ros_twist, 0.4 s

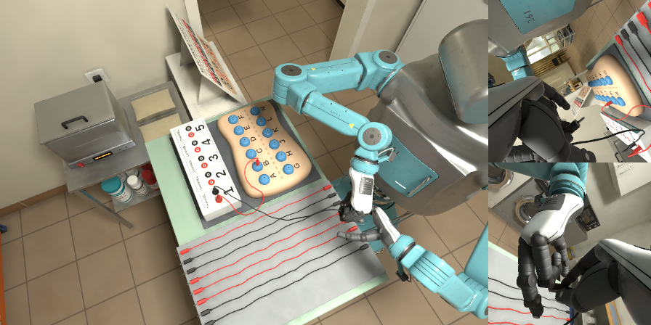R 436 29 1128, 37 -4 -93, 56 81 19, 0, tips 16 36 124, 16 57 126, 6 45 62. L 433 39 1109, 63 -70 -34, 76 65 5, 50, tips 15 -2 124, 15 -91 125, 6 -44 74. Base. Camera 757 87 1896, -22 -39 -89, -83 56 -3

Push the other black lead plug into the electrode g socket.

right_twist: {linear: {x: -0.011, y: -0.094, z: 0.006}, angular: {x: -0.03, y: -0.03, z: 0.12}}
right_gripper: {position: 0.000}
right_thumb: {thumb_x: 0.000, thumb_y: 0.000, thumb_z: 0.000}
right_index: {index_x: 0.000, index_y: 0.000, index_z: 0.000}
right_middle: {middle_x: 0.000, middle_y: 0.000, middle_z: 0.000}
left_twist: {linear: {x: -0.055, y: 0.066, z: -0.007}, angular: {x: 0.10, y: 0.23, z: 0.13}}
left_gripper: {position: 0.050}
left_thumb: {thumb_x: 0.000, thumb_y: 0.000, thumb_z: 0.000}
left_index: {index_x: 0.000, index_y: 0.000, index_z: 0.000}
left_middle: {middle_x: 0.000, middle_y: 0.000, middle_z: 0.000}
cmd_vel: {linear: {x: 0.000, y: 0.000}, angular: {z: 0.000}}
